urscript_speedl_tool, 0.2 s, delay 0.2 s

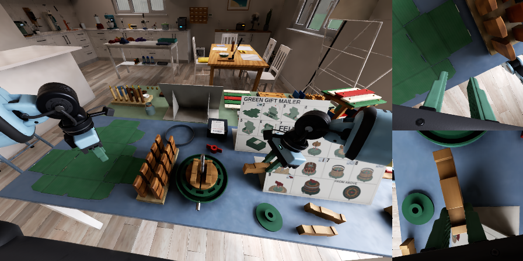R 269 432 275, -25 97 -2, -5 0 100, 21. L -325 365 279, 0 100 0, 65 0 -76, 31. Base. Camera 585, 0 67 74, 100 0 0

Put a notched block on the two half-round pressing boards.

speedl(in_tool([0.245, 0.098, 0.037, -0.07, 0.00, 0.23]), a=5) # right
rq_move(234) # right
speedl(in_tool([0.000, 0.000, 0.000, 0.00, 0.00, 0.00]), a=5) # left
rq_move(183) # left
set_base([0.000, 0.000, 0.00])
